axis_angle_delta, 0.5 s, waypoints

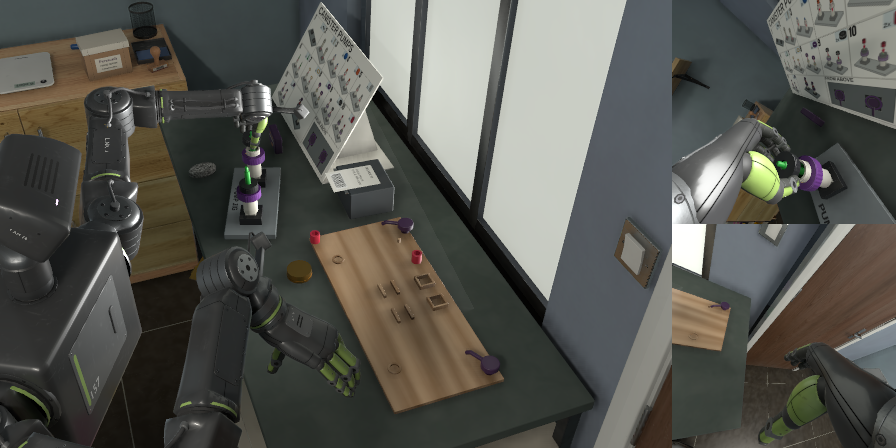R 426 -2 281, 0 0 -100, 100 0 0, 96, tips 15 -12 123, 21 106 124, 4 106 125, -13 107 122, -28 104 102. L 152 767 150, -22 11 -97, 17 -97 -15, 35, tips 16 -21 124, 21 -71 126, 3 -72 125, -12 -65 122, -27 -68 110. Base. Camera 565 -705 1183, -11 75 -65, 99 15 0

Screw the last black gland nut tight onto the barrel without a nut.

right position: 0.0 0.0 0.0; rotation: 0.87 -0.49 0.06 0.1
left position: 0.2 -0.1 -0.4; rotation: -0.57 -0.82 0.01 6.9; gripper: 2.0; thumb: 0.0 -1.3 -0.2; index: 0.0 0.9 -0.2; middle: 0.1 0.5 -0.1; ring: 0.0 0.0 0.0; little: 0.0 0.0 0.0
base: 0.0 0.0 0.0
